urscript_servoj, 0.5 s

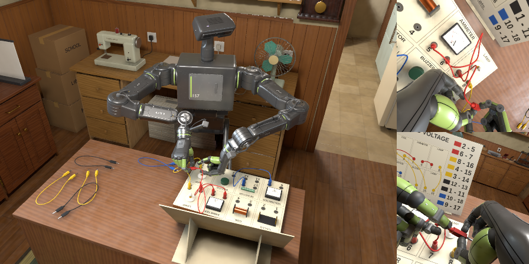R joints 88 31 -101 121 30 -82 125, 491 -35 911, 26 31 -91, 93 -32 16, 2, tips 17 33 107, 19 56 107, 7 45 62, -10 43 56, -22 42 51. L joints 86 37 -91 93 108 -59 123, 491 12 936, -17 -93 -33, -23 -29 93, 12, tips 15 -28 125, 15 -66 125, 6 -43 74, -10 -40 66, -22 -39 60. Torso joints 377. Base. Camera 1494 65 1827, -81 -6 -58, -8 100 1
servoj([1.5302, 0.5334, -1.7692, 2.1107, 0.5281, -1.4310, 2.1769]) # right
rq_move(249) # right
set_thumb([0.017, 0.033, 0.107]) # right
set_index([0.019, 0.056, 0.107]) # right
set_middle([0.007, 0.045, 0.062]) # right
set_ring([-0.010, 0.043, 0.056]) # right
set_little([-0.022, 0.042, 0.051]) # right
servoj([1.5015, 0.6535, -1.5955, 1.6275, 1.8899, -1.0237, 2.1400]) # left
rq_move(224) # left
set_thumb([0.015, -0.028, 0.125]) # left
set_index([0.015, -0.066, 0.125]) # left
set_middle([0.006, -0.043, 0.074]) # left
set_ring([-0.010, -0.040, 0.066]) # left
set_little([-0.022, -0.039, 0.060]) # left
set_torso([0.377])
set_base([0.000, 0.000, 0.0000])

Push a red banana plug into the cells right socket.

servoj([1.5336, 0.5335, -1.7668, 2.1128, 0.5324, -1.4335, 2.1757]) # right
rq_move(255) # right
set_thumb([0.019, 0.046, 0.101]) # right
set_index([0.022, 0.043, 0.099]) # right
set_ring([-0.011, 0.042, 0.056]) # right
servoj([1.5142, 0.5798, -1.6348, 1.6016, 1.8796, -0.9801, 2.1781]) # left
rq_move(223) # left
set_thumb([0.014, -0.028, 0.125]) # left
set_middle([0.006, -0.044, 0.073]) # left
set_little([-0.021, -0.039, 0.060]) # left
set_torso([0.376])
set_base([0.000, 0.000, -0.0001])
